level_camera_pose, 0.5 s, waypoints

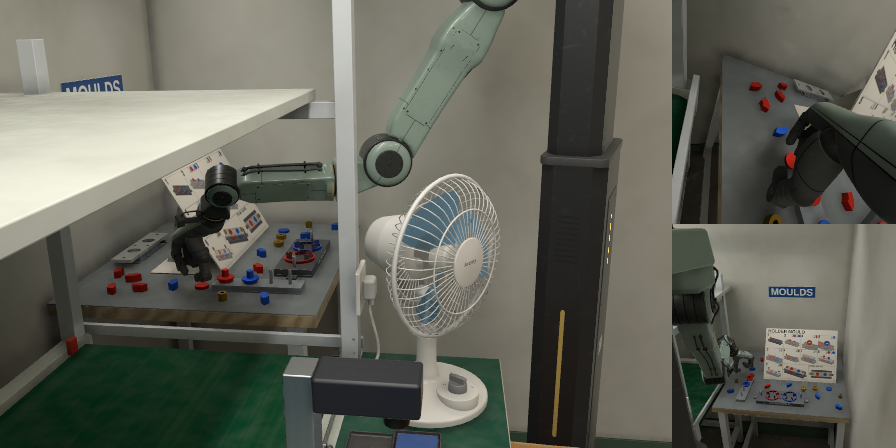R -339 533 1446, 0 100 -1, -66 0 75, 25, tips 22 26 129, 22 87 130, 8 52 90, -13 48 80. Base. Camera 1371, -1 27 96, 100 3 0
R415633612500600499434500575025t500500500i500500500m500500500r500500500 B500500500

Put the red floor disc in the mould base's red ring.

R417638618500600500442500582025i500500499
